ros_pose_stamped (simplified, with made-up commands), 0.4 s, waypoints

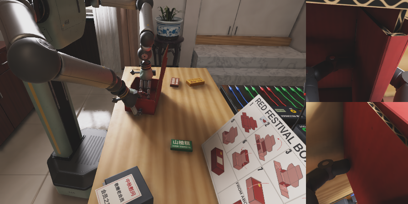R 470 -106 27, 45 39 -81, -14 92 36, 17, tips 0 -18 127, 23 80 144, 0 17 131, -23 79 145. L 465 117 11, 7 10 -99, 4 99 10, 5, tips 0 13 127, 23 -103 128, 0 -9 128, -23 -100 131. Base. Camera 619 -817 586, -10 81 -58, 99 15 3
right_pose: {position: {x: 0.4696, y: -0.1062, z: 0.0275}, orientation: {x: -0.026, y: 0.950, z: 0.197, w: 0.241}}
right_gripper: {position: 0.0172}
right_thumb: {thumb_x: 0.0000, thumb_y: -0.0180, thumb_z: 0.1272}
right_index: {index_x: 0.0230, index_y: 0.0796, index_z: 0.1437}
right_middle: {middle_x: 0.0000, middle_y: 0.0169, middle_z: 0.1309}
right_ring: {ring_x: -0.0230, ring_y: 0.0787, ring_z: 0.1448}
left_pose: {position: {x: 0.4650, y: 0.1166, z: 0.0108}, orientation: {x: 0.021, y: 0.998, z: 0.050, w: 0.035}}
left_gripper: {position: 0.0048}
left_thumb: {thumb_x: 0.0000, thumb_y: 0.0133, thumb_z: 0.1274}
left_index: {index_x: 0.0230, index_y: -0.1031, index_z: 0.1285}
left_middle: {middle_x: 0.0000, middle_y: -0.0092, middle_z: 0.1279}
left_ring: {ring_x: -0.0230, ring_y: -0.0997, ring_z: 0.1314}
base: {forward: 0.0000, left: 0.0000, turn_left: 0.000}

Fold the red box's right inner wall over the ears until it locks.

right_pose: {position: {x: 0.4697, y: -0.1067, z: 0.0134}, orientation: {x: -0.033, y: 0.946, z: 0.211, w: 0.243}}
right_gripper: {position: 0.0000}
right_thumb: {thumb_x: 0.0000, thumb_y: -0.0027, thumb_z: 0.1185}
right_index: {index_x: 0.0230, index_y: 0.0784, index_z: 0.1444}
right_middle: {middle_x: 0.0000, middle_y: -0.0083, middle_z: 0.1115}
right_ring: {ring_x: -0.0230, ring_y: 0.0790, ring_z: 0.1447}
left_pose: {position: {x: 0.4635, y: 0.1197, z: -0.0005}, orientation: {x: 0.019, y: 0.996, z: 0.074, w: 0.034}}
left_gripper: {position: 0.0000}
left_thumb: {thumb_x: 0.0000, thumb_y: 0.0015, thumb_z: 0.1220}
left_index: {index_x: 0.0230, index_y: -0.0975, index_z: 0.1333}
left_middle: {middle_x: 0.0000, middle_y: 0.0075, middle_z: 0.1188}
left_ring: {ring_x: -0.0230, ring_y: -0.0925, ring_z: 0.1371}
base: {forward: 0.0000, left: 0.0003, turn_left: 0.000}
